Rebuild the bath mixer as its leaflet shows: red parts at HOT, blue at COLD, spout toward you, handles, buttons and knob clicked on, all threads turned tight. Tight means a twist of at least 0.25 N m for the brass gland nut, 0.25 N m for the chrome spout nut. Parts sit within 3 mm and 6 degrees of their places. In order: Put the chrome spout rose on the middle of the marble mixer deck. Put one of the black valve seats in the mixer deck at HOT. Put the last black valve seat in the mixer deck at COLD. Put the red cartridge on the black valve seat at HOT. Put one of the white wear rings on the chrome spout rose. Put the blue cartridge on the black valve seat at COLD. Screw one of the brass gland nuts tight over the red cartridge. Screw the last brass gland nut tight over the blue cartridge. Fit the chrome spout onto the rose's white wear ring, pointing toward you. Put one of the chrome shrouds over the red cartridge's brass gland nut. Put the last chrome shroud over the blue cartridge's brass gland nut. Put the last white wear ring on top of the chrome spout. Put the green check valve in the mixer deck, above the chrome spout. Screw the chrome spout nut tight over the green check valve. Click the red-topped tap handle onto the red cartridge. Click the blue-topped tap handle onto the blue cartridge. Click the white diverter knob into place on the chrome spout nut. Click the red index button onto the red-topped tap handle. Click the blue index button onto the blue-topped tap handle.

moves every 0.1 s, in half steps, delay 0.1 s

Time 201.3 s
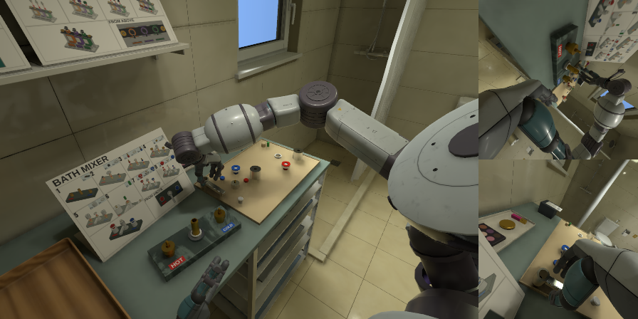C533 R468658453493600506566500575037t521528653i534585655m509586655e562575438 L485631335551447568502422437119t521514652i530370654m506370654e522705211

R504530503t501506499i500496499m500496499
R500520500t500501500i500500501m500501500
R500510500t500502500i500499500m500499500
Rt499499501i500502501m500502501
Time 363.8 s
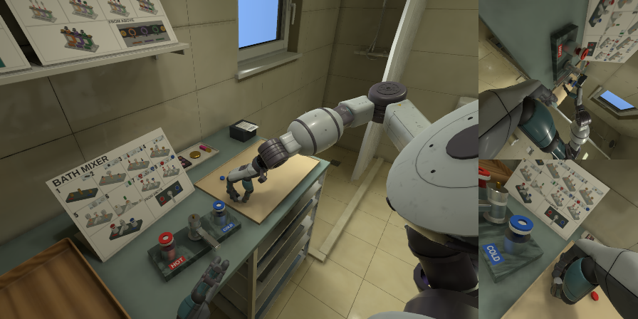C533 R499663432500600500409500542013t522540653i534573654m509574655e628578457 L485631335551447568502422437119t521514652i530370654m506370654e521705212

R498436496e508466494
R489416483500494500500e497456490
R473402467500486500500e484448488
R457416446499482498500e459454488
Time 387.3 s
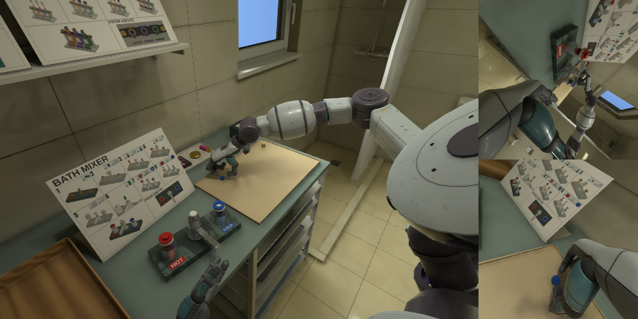C533 R479670470501600500401501513018t524531634i525585635m508554593e614586458 L485631335551447568502422437119t521514652i530370654m506370654e522705212

R498520501
R500510500
hold
hold
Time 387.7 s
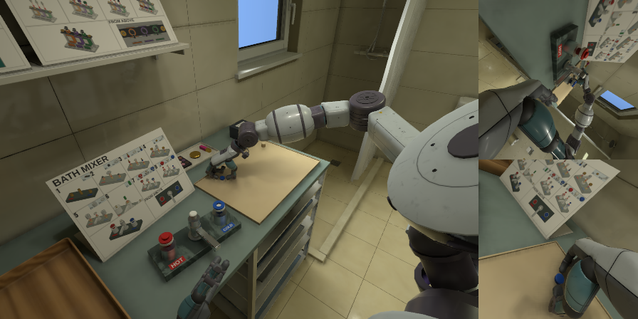C533 R479671470500600500401500513018t524531634i525585635m508554593e614587458 L485631335551447568502422437119t521514652i530370654m506370654e522705212

hold
Rt500502499i500498500
Rt500505499i500495500
hold
Rt500504500i500495500
Ri500495500
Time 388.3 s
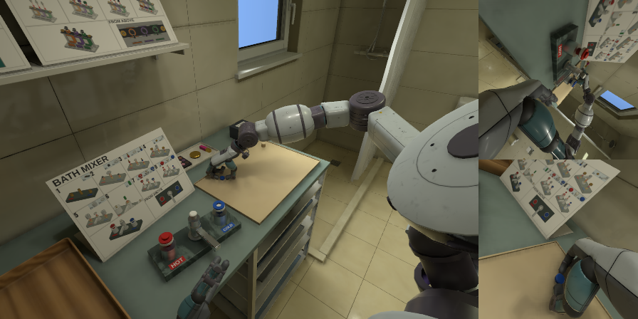C533 R479671470500600500401500513012t524535633i526581635m508554593e614587458 L485631335551447568502422437119t521514652i530370654m506370654e522705212

Ri500495500
Rt500502500i500495500
Rt500498500i500499500
Rt500500499i500499499m500500497
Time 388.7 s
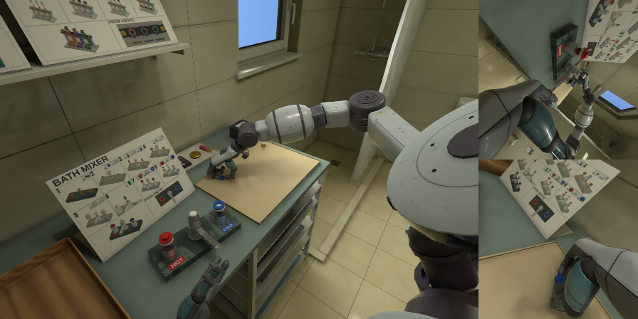C533 R479671470500600500401500513009t524536633i526577636m508554593e614587458 L485631335551447568502422437119t521514652i530370654m506370654e522705212

Rm500499496
Rt501503499i501498499
Rm500500496
hold
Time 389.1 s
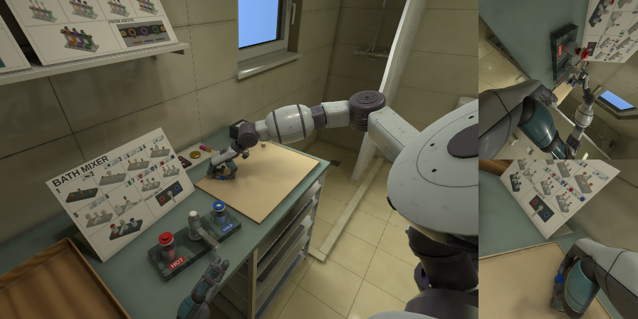C533 R479671470500600500401500513008t524536633i527576635m508554589e614587458 L485631335551447568502422437119t521514652i530370654m506370654e522705212

Rm500501497
R500492500
R500482500
R501462497
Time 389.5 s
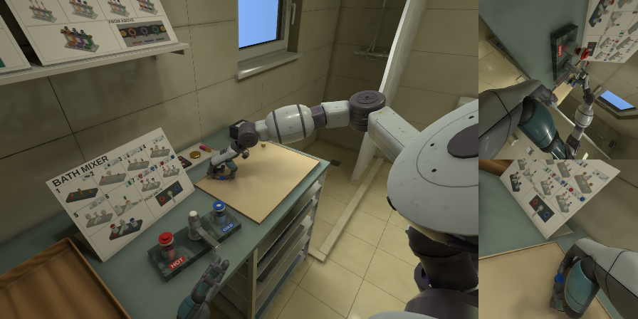C533 R479671470500600500401500513009t524537633i527576635m508555586e614587458 L485631335551447568502422437119t521514652i530370654m506370654e522705212

R500448491e508474498
R500438470e509464495
R502438444e508456494
R503448417
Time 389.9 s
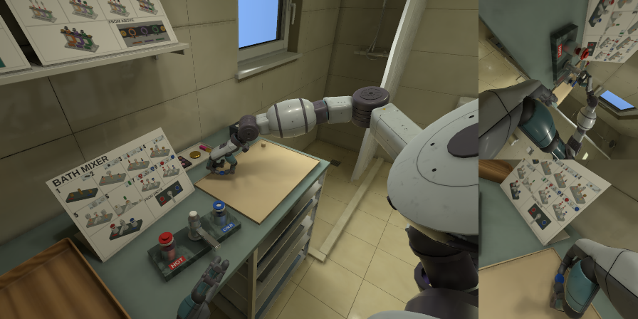C533 R479659465500600500401500513009t524537633i527576635m508555586e616580457 L485631335551447568502422437119t521514652i530370654m506370654e522705212

R502458402500502500500
R503468396
R502470394e494466492
R502468394e488464490
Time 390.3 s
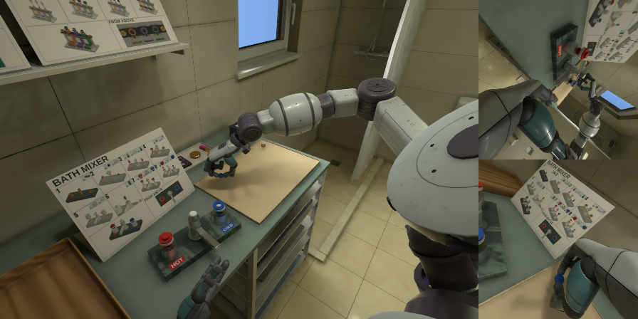C533 R479652447500600501401499514009t524537633i527576635m508555586e616573456 L485631335551447568502422437119t521514652i530370654m506370654e522705212

R504468393e485464490
R504470393499502498500e481470490
R503468396e476470488
R503470403e472468486
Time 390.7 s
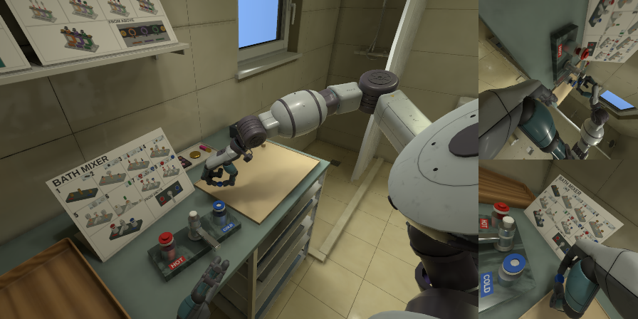C533 R480645425500600501401500515009t524537633i527576635m508555586e612566454 L485631335551447568502422437119t521514652i530370654m506370654e522705212

R503472412e475468486
R501478427e476476488
R502486444e479484491
R502504465e484496495
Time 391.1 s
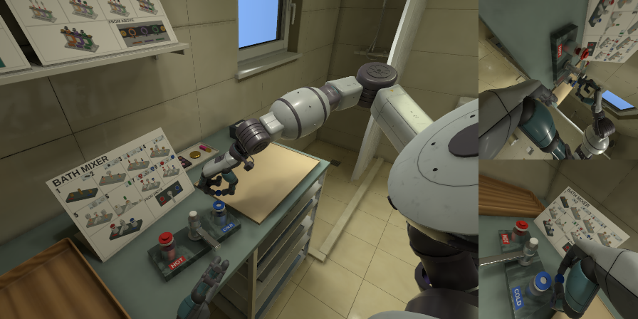C533 R480640408500600501401500515009t524537633i527576635m508555586e608561451 L485631335551447567502422437119t521514652i530370654m506370654e522705212

R499516482e488504499
R501524493e492510502
R499520498e496506502
R500512500e498504501
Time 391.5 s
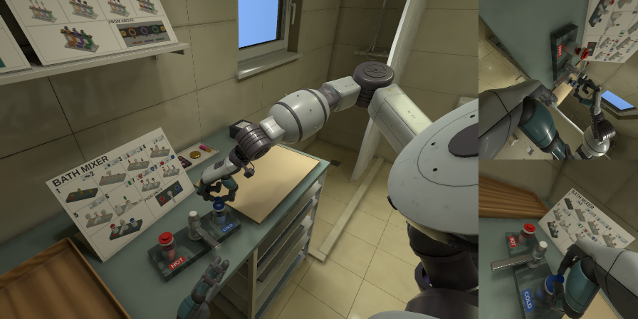C533 R480643404500600500401500515009t524537633i527576635m508555586e606562451 L485631335551447568502422437119t521514652i530370654m506370654e522705212

hold
hold
hold
hold
R501506502
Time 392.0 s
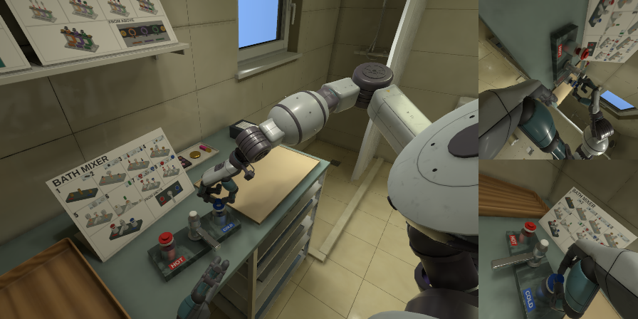C533 R480644404500600500401500515009t524537633i527576635m508555586e606562451 L485631335551447568502422437119t521514652i530370654m506370654e522705212

R501512502
R501514502
R500512500
hold
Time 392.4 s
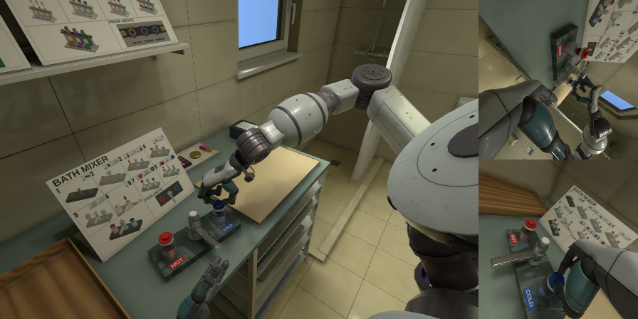C533 R480646404500600500401500515008t524537633i527576635m508555586e606564452 L485631335551447568502422437119t521514652i530370654m506370654e522705212

hold
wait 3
Rt501501500i500499500
Rt500501500i500499500
Rt500499500i500501500
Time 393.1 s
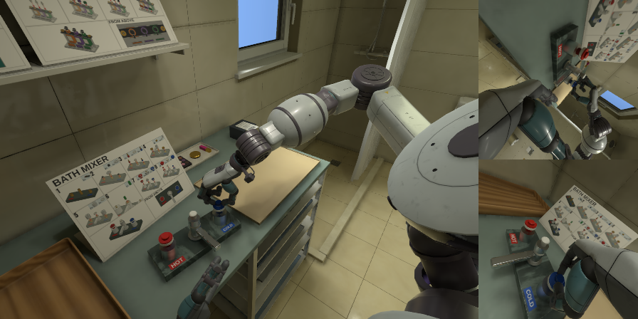C533 R480646404500600500401500515009t525536633i527576635m508555586e606564452 L485631335551447568502422437119t521514652i530370654m506370654e522705212

hold
Rt500498500i500502500
R500498500
R500490500t500494500i499507500
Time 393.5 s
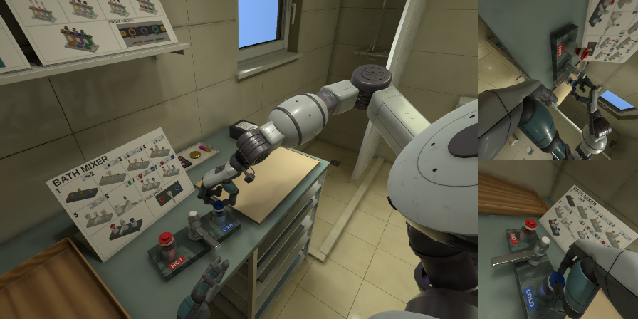C533 R480646404500600500401500515011t525535633i527577634m508555586e606564452 L485631335551447568502422437119t521514652i530370654m506370654e522705212

R500482500i499509501m500500503
R509482500t500497500i499507500m500500505
R519486497t500501500i499503500m500500506
R529494496i499500500
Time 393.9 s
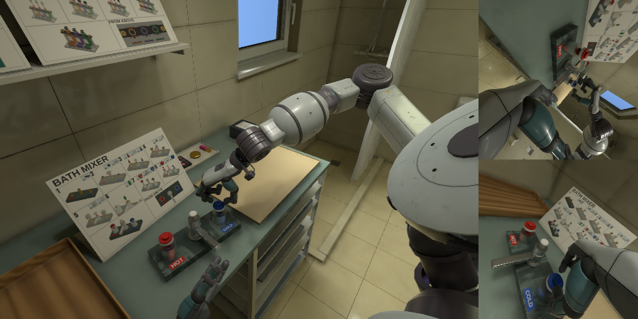C533 R481643404500600500401500515020t524530633i526586635m508555589e608563452 L485631335551447568502422437119t521514652i530370654m506370654e522705212

R531500495e528516510
R521512498m500500501e517526511
R508520498e507534512
R500520500e499522507
